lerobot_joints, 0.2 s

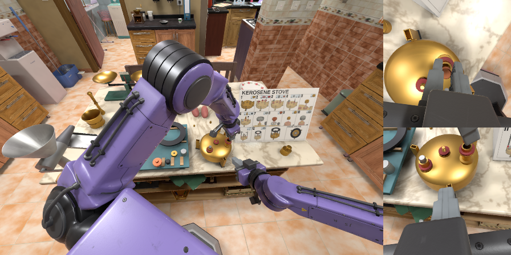R joints 102 37 56 128 4 41 -103, 451 25 163, 53 63 -57, 77 -64 0, 0. L joints 136 -16 6 93 37 -31 -35, 577 90 153, 25 -18 -95, -57 -82 0, 15. Torso joints 769. Base. Head 31 49. Camera 117 40 702, 56 34 -75, 51 -86 0
{"right_j1.pos": 101.6, "right_j2.pos": 37.4, "right_j3.pos": 56.2, "right_j4.pos": 128.1, "right_j5.pos": 3.6, "right_j6.pos": 41.2, "right_j7.pos": -103.1, "right_grip.pos": 0, "left_j1.pos": 136.0, "left_j2.pos": -15.7, "left_j3.pos": 6.2, "left_j4.pos": 93.4, "left_j5.pos": 37.0, "left_j6.pos": -30.7, "left_j7.pos": -35.3, "left_grip.pos": 15, "t1.pos": 768.6, "forward.pos": 0.0, "left.pos": 0.0, "turn_left.pos": 0.0, "pan.pos": 31.0, "tilt.pos": 49.0}

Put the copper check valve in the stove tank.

{"right_j1.pos": 101.6, "right_j2.pos": 37.3, "right_j3.pos": 56.2, "right_j4.pos": 128.1, "right_j5.pos": 3.6, "right_j6.pos": 41.2, "right_j7.pos": -103.1, "right_grip.pos": 0, "left_j1.pos": 135.8, "left_j2.pos": -15.6, "left_j3.pos": 6.2, "left_j4.pos": 93.2, "left_j5.pos": 36.7, "left_j6.pos": -30.4, "left_j7.pos": -35.3, "left_grip.pos": 10, "t1.pos": 768.6, "forward.pos": 0.0, "left.pos": 0.0, "turn_left.pos": 0.0, "pan.pos": 30.9, "tilt.pos": 49.0}
